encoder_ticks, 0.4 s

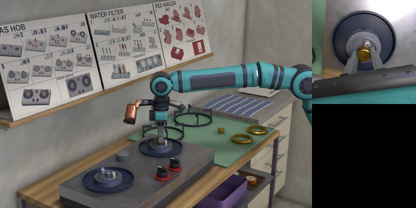R joints -32 25 70 0 85 0, 777 447 130, 0 0 -100, -53 85 0, 31. Camera -75 1906 831, 49 -81 -31, -86 -51 0
1684,2329,2848,2047,3010,2048,31

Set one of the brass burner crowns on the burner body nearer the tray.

1684,2329,2858,2047,2999,2048,0
